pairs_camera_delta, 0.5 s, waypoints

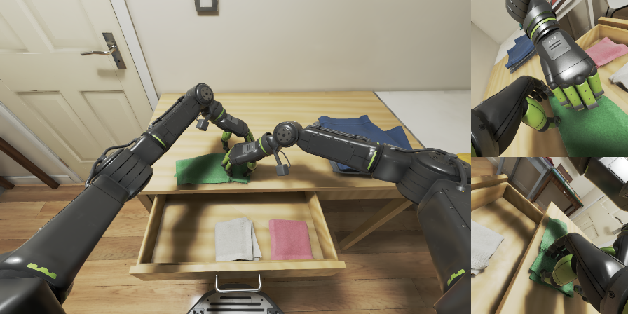R 8 54 648, -14 59 79, -99 -11 -9, 33, tips 16 23 123, 21 69 125, 4 73 125, -12 72 122, -27 74 110. L 6 -25 685, 3 71 71, -100 0 4, 48, tips 15 -15 124, 21 -79 125, 4 -78 125, -12 -79 122, -27 -81 110. Base. Head 0 49. Camera 1347, 0 -66 -75

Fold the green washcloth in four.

R: position x=-6 y=+1 z=+1 rotation rx=-0.2 ry=+1.5 rz=-1.3 grip=+8 thumb thumb_x=+0 thumb_y=-1 thumb_z=+0 index index_x=+0 index_y=-1 index_z=-1 middle middle_x=+0 middle_y=+2 middle_z=-1 ring ring_x=+0 ring_y=+1 ring_z=+0 little little_x=+0 little_y=+0 little_z=+0 | L: position x=+0 y=+0 z=+0 grip=+1 thumb thumb_x=+0 thumb_y=+0 thumb_z=+0 index index_x=+0 index_y=+0 index_z=+0 middle middle_x=+0 middle_y=+0 middle_z=+0 ring ring_x=-1 ring_y=+0 ring_z=+0 little little_x=+0 little_y=+0 little_z=+0 | base forward=+0 left=+0 turn_left=+0.0 | head pan=-0.1 tilt=+0.0
